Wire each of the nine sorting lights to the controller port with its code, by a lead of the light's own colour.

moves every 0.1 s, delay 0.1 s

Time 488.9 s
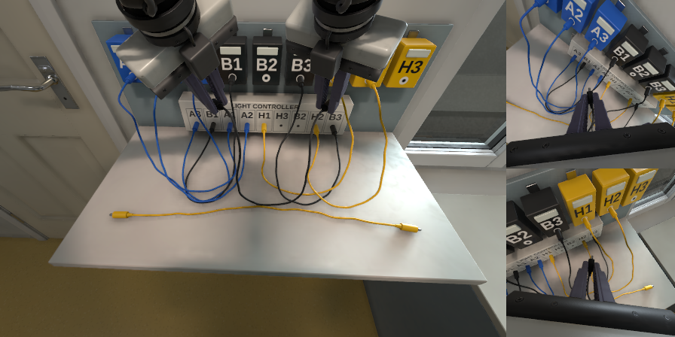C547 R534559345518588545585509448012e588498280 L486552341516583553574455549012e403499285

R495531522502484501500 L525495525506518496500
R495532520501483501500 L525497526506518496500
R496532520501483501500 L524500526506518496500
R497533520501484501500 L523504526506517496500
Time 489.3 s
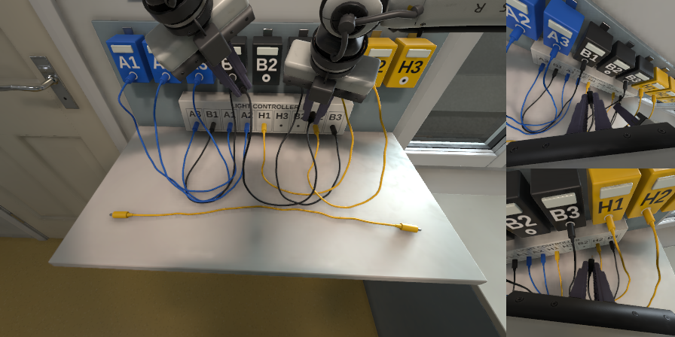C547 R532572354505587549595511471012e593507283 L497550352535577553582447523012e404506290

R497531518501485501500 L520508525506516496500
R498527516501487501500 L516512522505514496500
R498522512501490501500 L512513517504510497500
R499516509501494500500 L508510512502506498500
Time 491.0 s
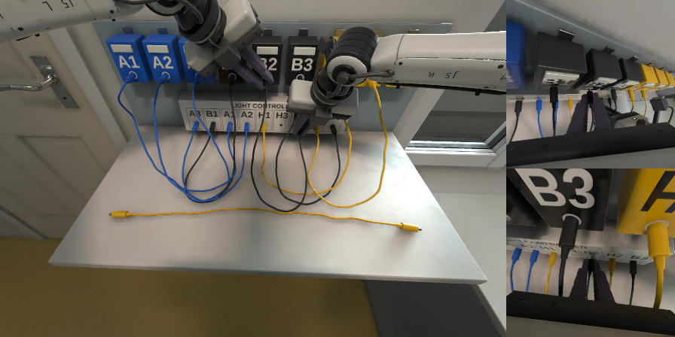C547 R530589368492586550599512495012e593519288 L507556369554570547581441497012e409516297

R501501523504500500500 L501501522504497500500
R501500520 L501501520
R501500520505500501500 L501501519504498499500
hold
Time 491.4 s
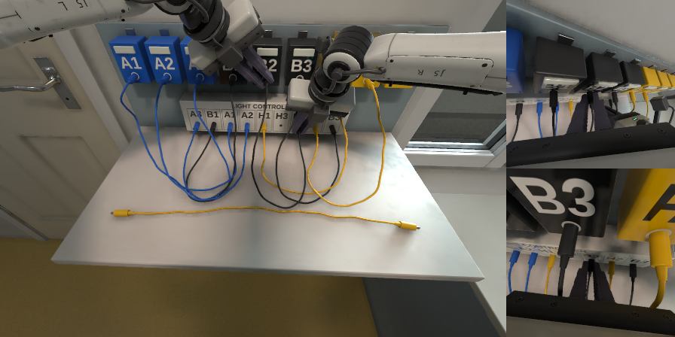C546 R531589371492587549599512495012e592520290 L507557372552571548581442497012e411517299

hold
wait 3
L501501519
R500500518504500501500 L501501517503498498500
R500500515 L501501514
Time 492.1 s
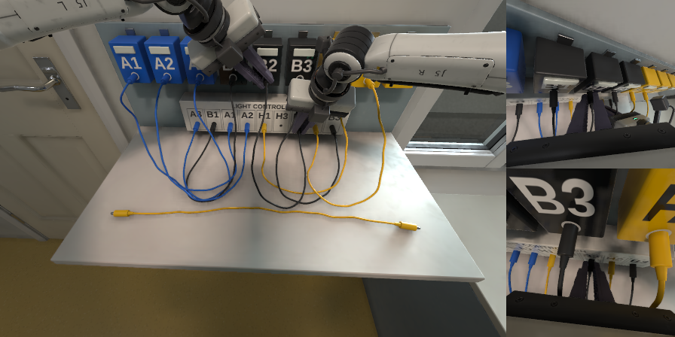C547 R531589370492587549599512495012e592520290 L507557372553571547581442497012e411517299

L501501513
hold
R500500515
L501501514502499499500
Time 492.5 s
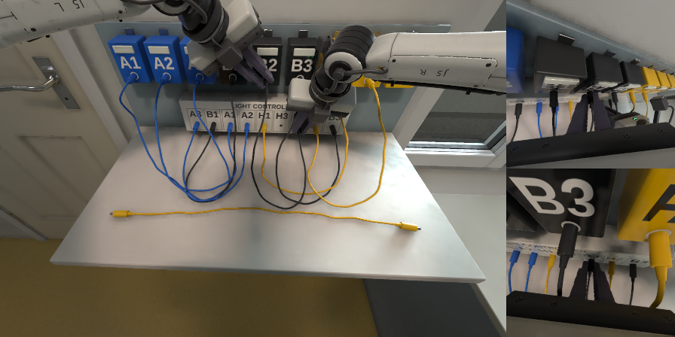C547 R531589370492587549599512495012e592520289 L507556371553570548581441497012e410517298

hold
hold
R500500507502500501500 L500500506502499499500
R500500500501500501500 L500500501501500499500
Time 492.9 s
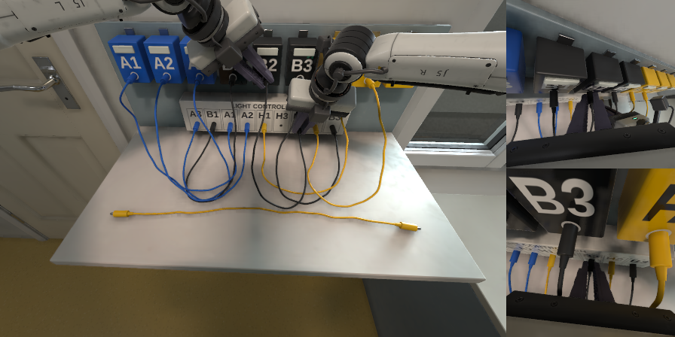C547 R530589369492587549599512495012e593519288 L507556371553570547581441496012e410517297

R500500499 L500500499
hold
hold
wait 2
R500500499 L500500499
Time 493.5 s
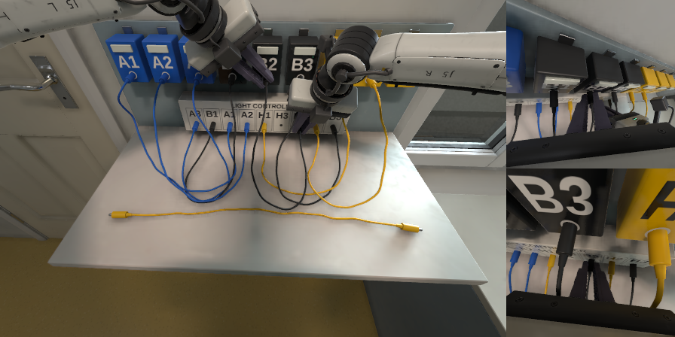C547 R530589368491586550599513496012e593519287 L507556370554570548580441496012e409516296

R500500498 L500500498
hold
hold
R500500498499500500510 L500500498499500500510
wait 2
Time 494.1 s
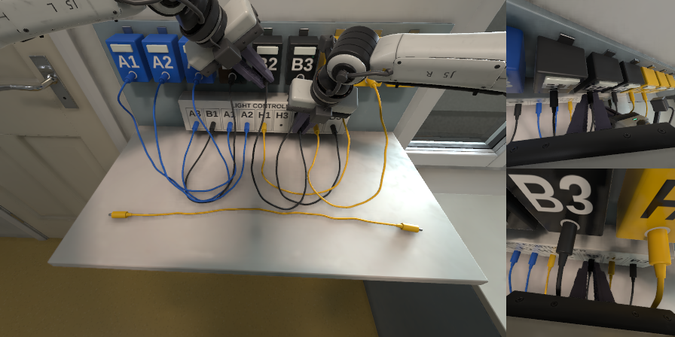C547 R530589368491586550599513496012e593519287 L507556370554570548580441496012e409516296

hold
R500499499500500500500
hold
R501497498 L497497498
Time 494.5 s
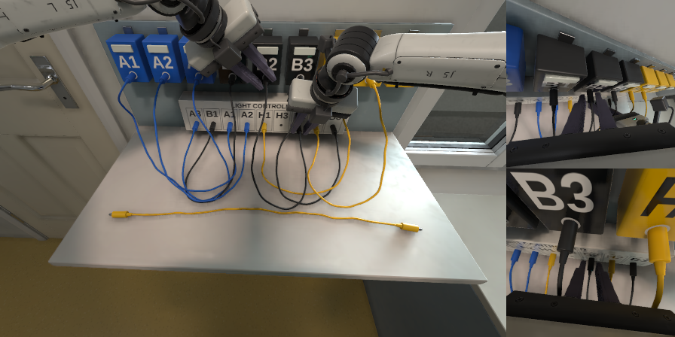C547 R530589368491586550599513496022e594519287 L507556369554570547580441496022e409516296

R502490492 L493491494
R502481485500502500500 L487487488500498501500
R502472478500506499500e504479491 L478485481499495502500
R502467474499511499500e500474491 L471488476497491503500
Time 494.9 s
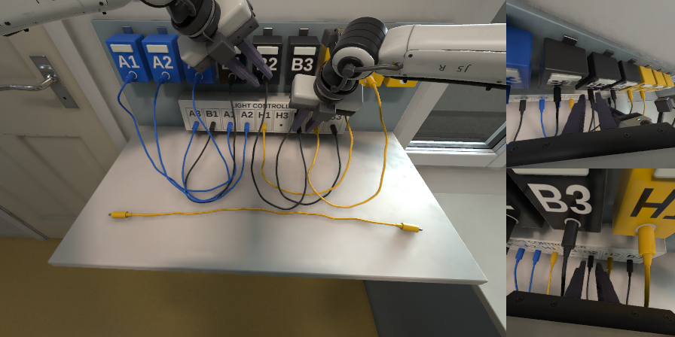C547 R531583363493586550599513493022e596514284 L503552365552570549581441498022e403513292

R502466473498516499500e495473492 L468495473495487505500
R503467473498518499500 L469502473495484506500
R504467473498519499500 L468506474495483506500
R505467472499519499500 L468507474494483506500
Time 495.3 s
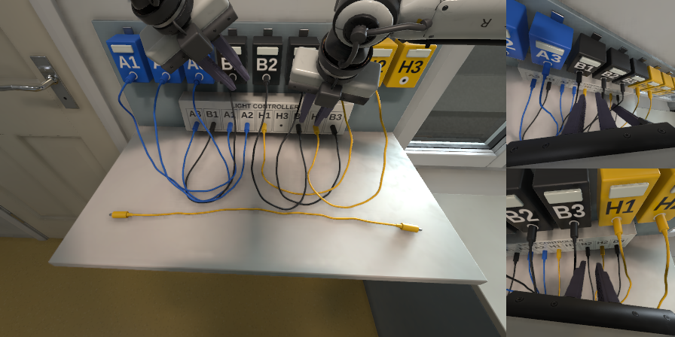C547 R533566350507587549593511466022e593503281 L487551352534577554583448522022e396507285

R506468471499519499500 L468508474494484506500
R509472469498519499500 L468509474494484506500e494488488
R511475468498519499500 L468510474494483506500
R516482467498519498500 L468510474494483506500
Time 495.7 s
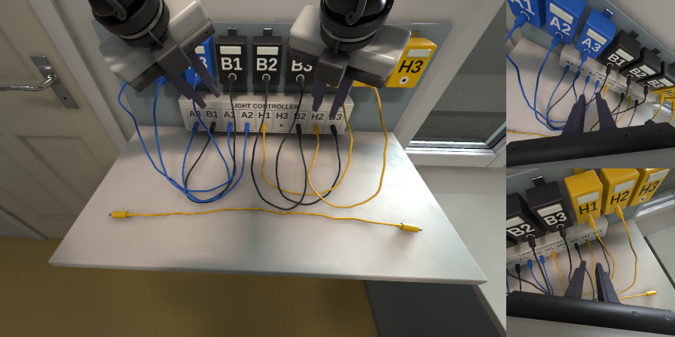C547 R536553336522588543580509440022e590493276 L473555341513584553578458546022e393502280

R521492466498519498500 L469510474494484506500
R525503467498519499500e507492489 L469511474494484506500
R528512470499519499500 L469511475495484506500
R528518474499520499500 L469512475495483506500
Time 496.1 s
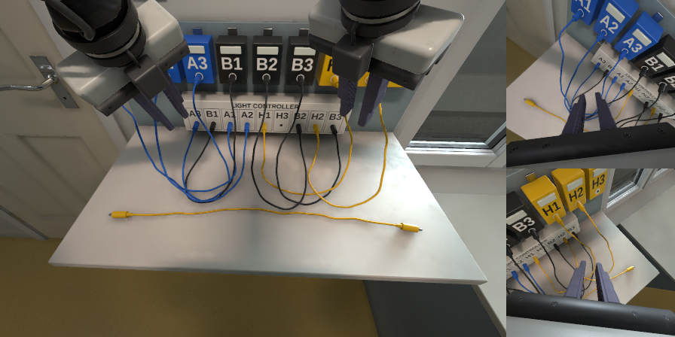C547 R545552323533588535562507422022e593490272 L461559331496588548569467565022e391500277

R527524477498520499500 L469513475494483506500
R527527479498519499500 L469514475494484506500e497497495
R528528481498519499500 L469515476494484505500e497498495
R527528481498519499500 L470517477495483505500
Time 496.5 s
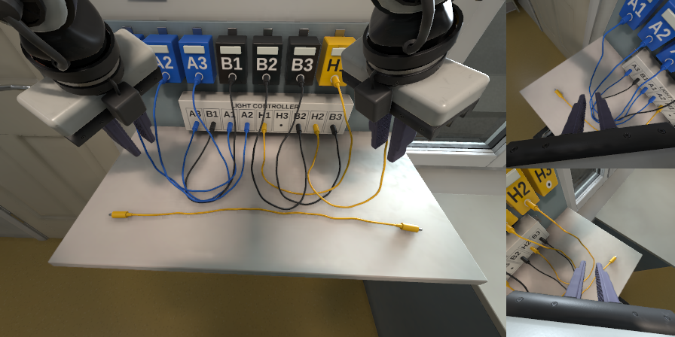C547 R559565312544588520533504406022e598493271 L445565319476590536550480584022e389500275

R526529482498519499500 L471521478495483506500
R526530483499519499500 L474526482494484506500
R526531484499519499500 L479532486494484506500
R523531486499519499500e509512501 L485534491494483506500
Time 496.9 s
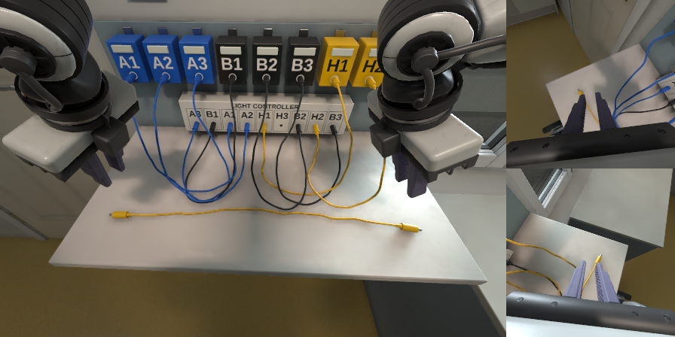C547 R571578304549587504505502400022e604500271 L434577311461590521528490596022e389503277

R518529491499519499500 L491533497495483506500
R512525496499517499500 L494528499496485505500
R508520499499514499500 L496520500496488504500
R504512500499509500500 L498512500497493502500
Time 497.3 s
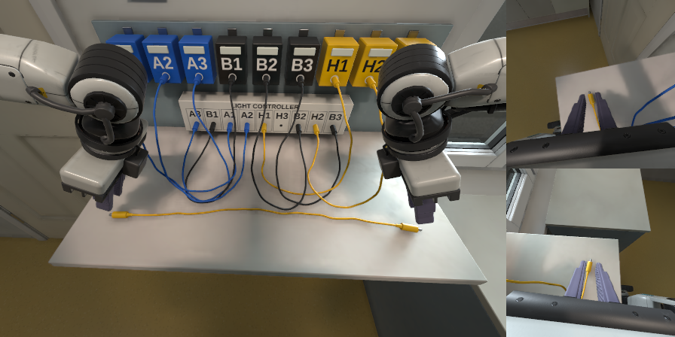C547 R577589302549586490479501402022e605505274 L431589309451587504506499600022e396508285

L500505500499497501500
hold
hold
R500500500
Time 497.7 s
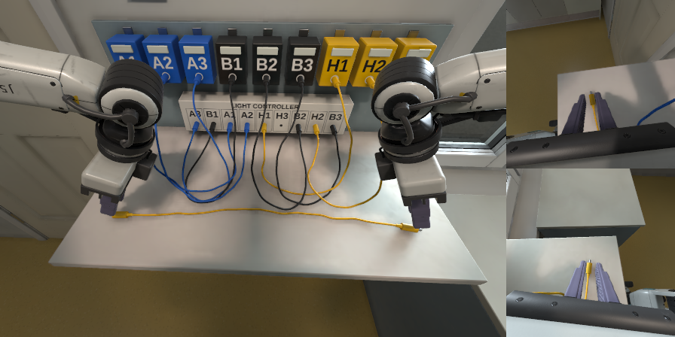C547 R577590302548587488476500403022e605506274 L431590309450586502503500600022e397508287

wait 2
L500500501
R500500501
L500500501
hold
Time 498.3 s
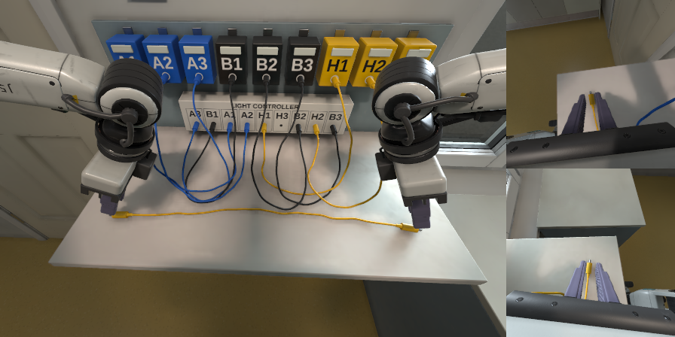C547 R577590302548587488476500403022e605506274 L431590310450586502503500600022e397508286

hold
R500509500500499500500 L500509501500497500500e503502503
R499517500500498500500 L500518501500494500500e505505506
R500520500 L499520501500495500500
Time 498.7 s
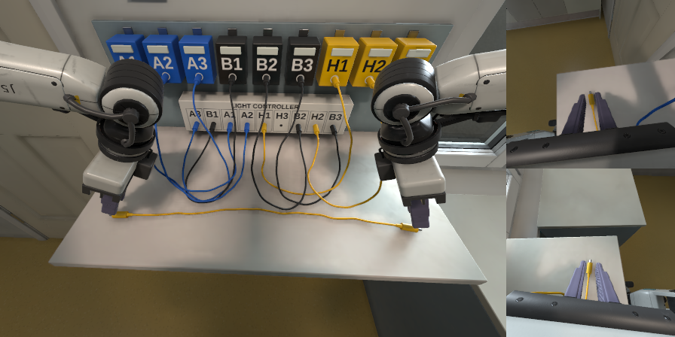C547 R577594302549587489477500403022e604507275 L431594310450586499499500600022e398509288

R500519500 L500518501
R500514499 L500514500
R500508500 L500509500
R500503500
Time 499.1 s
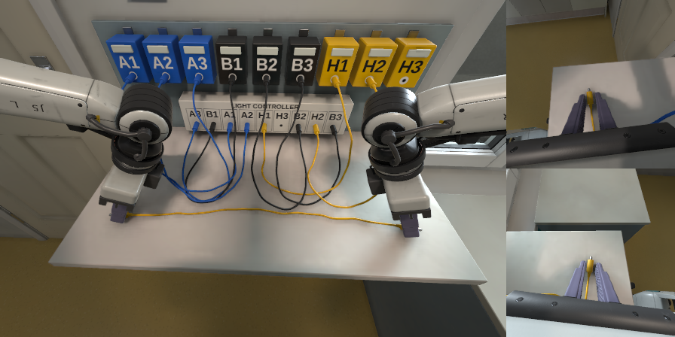C547 R577600302549587489478500403022e604510277 L431600310450586499497500600022e399512290

R500501500 L500501499
hold
hold
R500501500500500500478 L500501499500500499478
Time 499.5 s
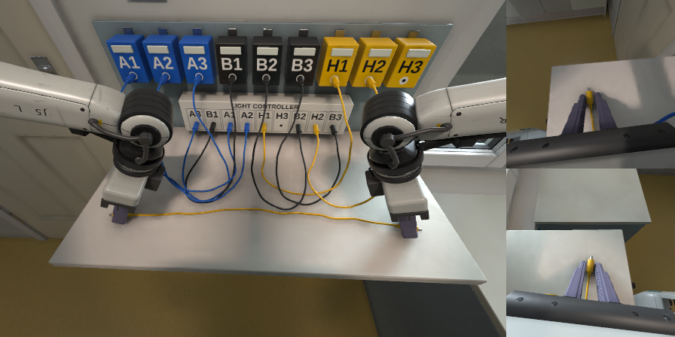C547 R577600302549587489478500403022e604510277 L431600310450586499497499600022e399513290

hold
hold
L500501502
hold
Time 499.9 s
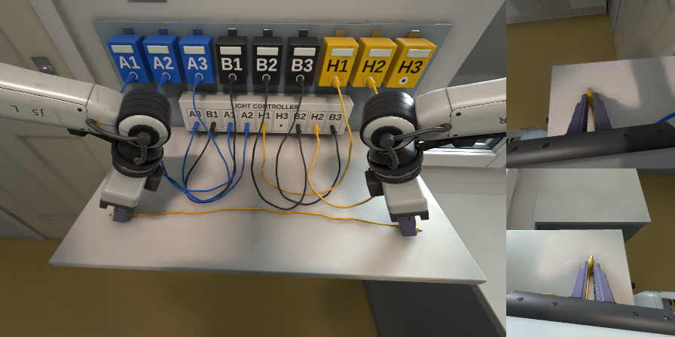C547 R577600302549587489478500402012e604510278 L431600310450587499497500600012e398513290

hold
R500498501 L501496501
R499493501500499500500 L502486501500501500500
R497485500500496500500 L507472500500504501500
R496477500500491500500 L514460501500508501500
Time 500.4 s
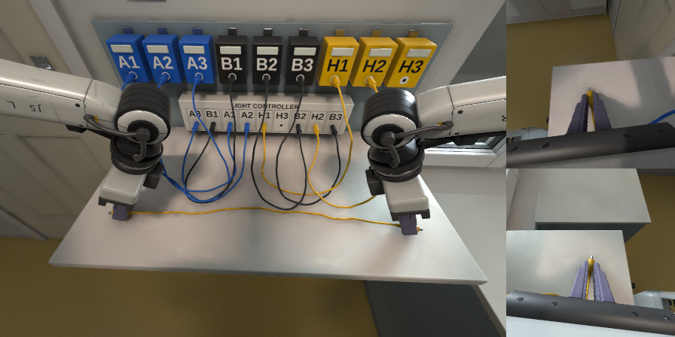C547 R577598302549587490479500402012e604509276 L431596310450587500498500600012e399510288

R496474501500487500500 L523457503500512500500
R497473504500484500500e501483489 L531461505499515500500e520476500
R498474508500483499500 L537466506499517500500e528476502
R499476512500482499500 L542470507500517500500e534472500
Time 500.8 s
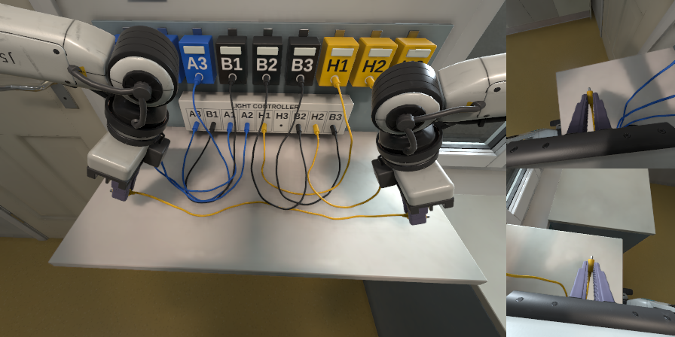C547 R575585304550586502503500400012e605502272 L445577312451587511522500598012e407500288

R501478515500482500500 L543473508500517500500e535475499
R503480518500482500500 L544474508500517500500e533482500
R504482521500482500500 L545476509500517500500
R504484523500482500500 L545477509500517500500
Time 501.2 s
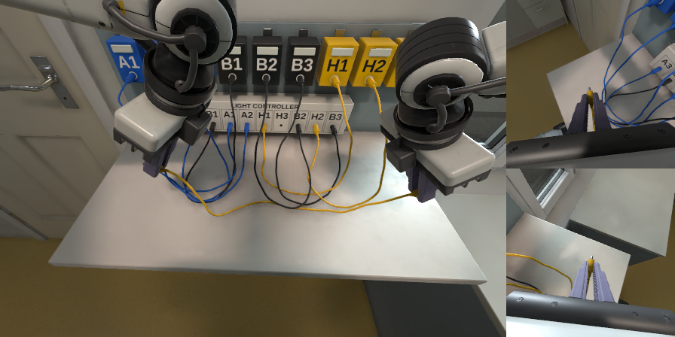C547 R576576312548586516531500405012e608499267 L465565316455587523546500589012e422491288

R505486523500482500500 L546478509500517499500e532483493
R505486523500482500500 L546478510501517499500e532482490
R505486523501482500500 L546479511501517500500e531491495
R505487524501482500500 L546483513500517500500e530498500
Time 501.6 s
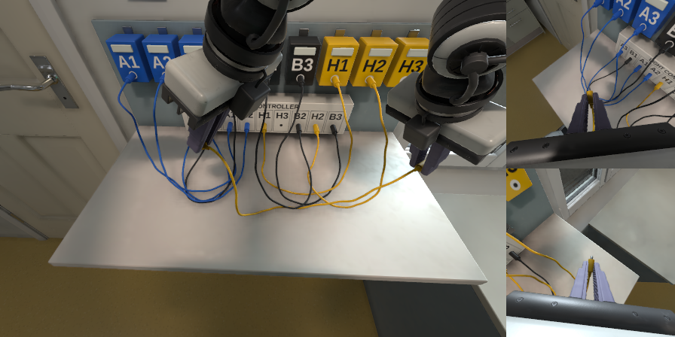C547 R578571321542587527553500415012e612500263 L482556319462587532565500576012e437485286

R505489525500482500500 L547486516500517499500
R505489525500482500500 L547490519501517499500
R506489525500482500500 L544498523501517500500
R506489524500482500500 L540507528500517500500
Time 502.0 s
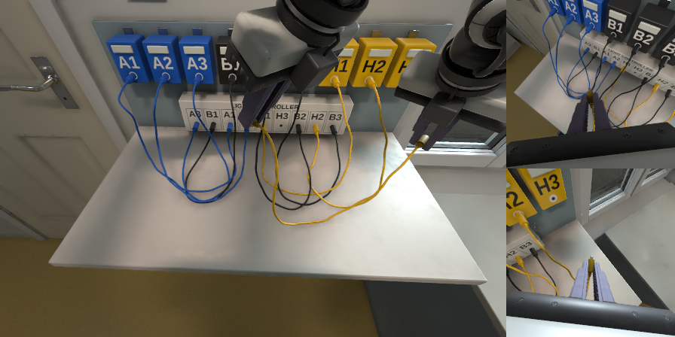C547 R580566331533587537574500433012e617503259 L503551327471587541582500557012e450488287

R505489525500482500500 L533518532500517499500
R505489525501482499500 L524528535501517499500
R505489525501482499500 L515535535501518499500
R504490525500482500500 L508539534501518499500
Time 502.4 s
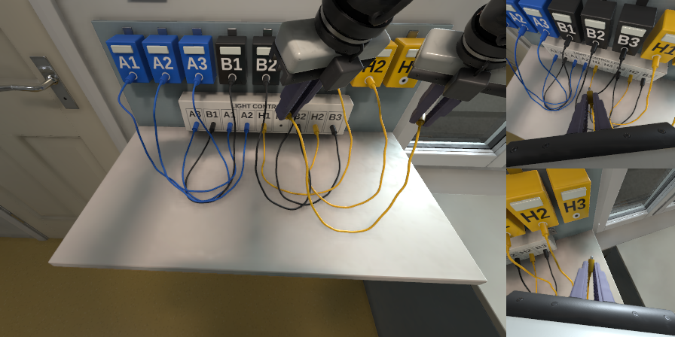C547 R582561342522586545589500455012e619505258 L516560341483587547594500534012e455497293

R504491526500482500500 L503540534500517499500
R504492526501482500500e501503501 L501541533500517500500
R503494525501483500500 L501539531500516500500
R502496523500485500500 L501535527501514499500
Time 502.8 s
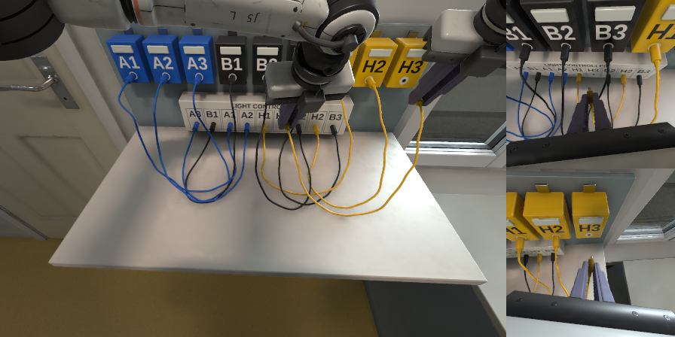C547 R585557354509586549598500481012e620507259 L518578355496587549600500508012e451508299

R501499519500489500500 L500528522501510499500
R501500513500494500500 L500520516500505500500
R500500507501497500500 L500512509500502500500
L500505503500501500500
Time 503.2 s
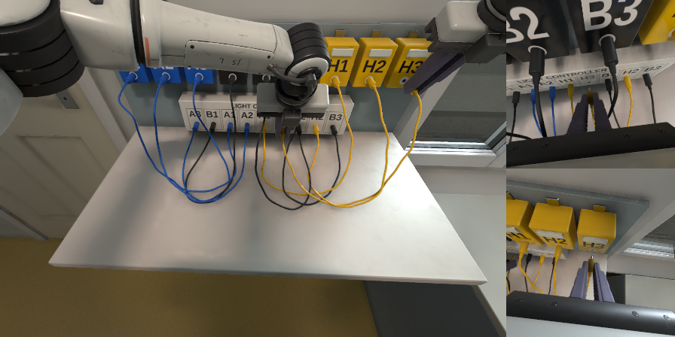C547 R585557361502587550600501495012e618509261 L518589364502587549600500496012e449515301

R500499500
R500499500
L500500500
hold
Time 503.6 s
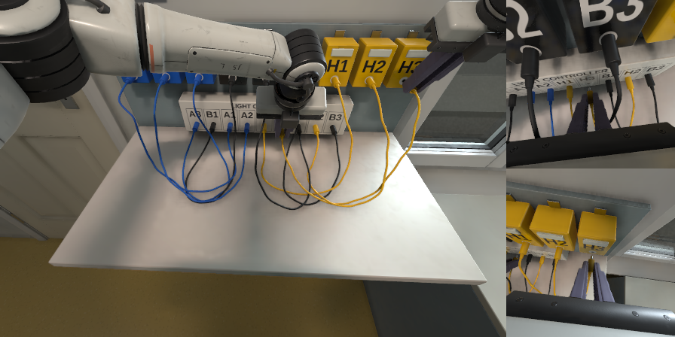C547 R585556361502586550600501495012e618509261 L518589364503587550600500495012e449515302

R500500502499500500500 L500500502
R500500505499500499500 L500500505
R500501506499500499500 L500500507
R501501506 L501500507
